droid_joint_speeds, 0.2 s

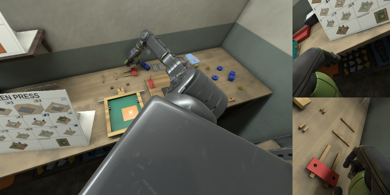R joints 26 52 3 59 78 -82 -77, 474 -530 842, 7 -7 -100, 65 76 0, 26, tips 17 18 106, 16 76 108, 7 44 74, -10 41 66, -21 39 59. L joints -15 52 36 133 74 -89 -5, 331 357 969, -1 0 -100, -91 42 0, 96, tips 15 12 123, 21 -106 124, 4 -106 125, -13 -107 122, -28 -104 102. Torso joints 427. Base. Head -57 57. Camera 59 -59 1382, 29 -45 -84, -84 -54 0

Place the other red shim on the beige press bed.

[0.12, -0.07, -0.06, -0.19, -0.06, 0.07, -0.15, 0.73, 0.000, 0.000, 0.000, 0.000, 0.000, 0.000, 0.000, 0.000, 0.000, 0.000, 0.000, 0.000, 0.000, 0.000, 0.000, 0.00, 0.00, 0.00, 0.00, 0.00, 0.00, 0.00, 0.00, 0.000, 0.000, 0.000, 0.000, 0.000, 0.000, 0.000, 0.000, 0.000, 0.000, 0.000, 0.000, 0.000, 0.000, 0.000, 0.000, 0.000, 0.000, 0.00, 0.00, 0.00]
